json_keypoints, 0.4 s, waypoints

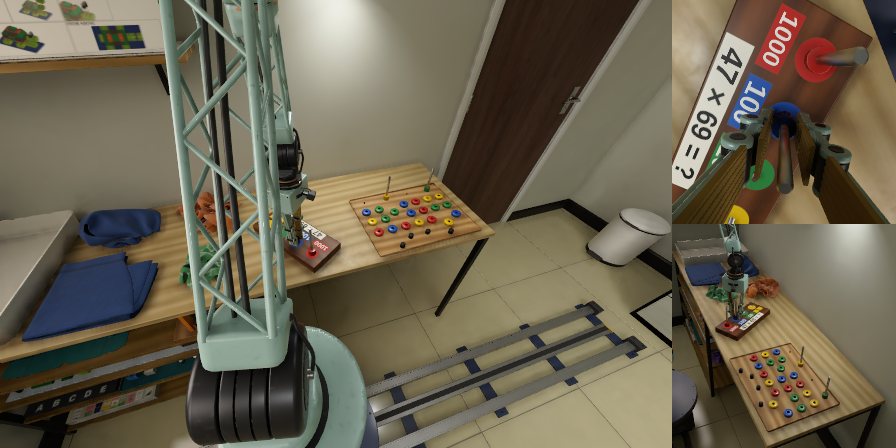R -95 -501 67, 1 0 -100, 61 79 1, 26. Base. Head -108 44. Camera -46 132 727, -22 -69 -69, -95 31 0
{"arm": {"points": [-95.4, -501.5, 187.0, -108.8, -519.4, 66.8, -80.4, -482.6, 67.2]}, "base": [0.0, 0.0, 0.000], "head": [-1.883, 0.767]}

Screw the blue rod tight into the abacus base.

{"arm": {"points": [-95.0, -502.0, 187.7, -114.2, -506.4, 67.7, -75.9, -497.5, 67.7]}, "base": [0.4, 0.0, 0.000]}
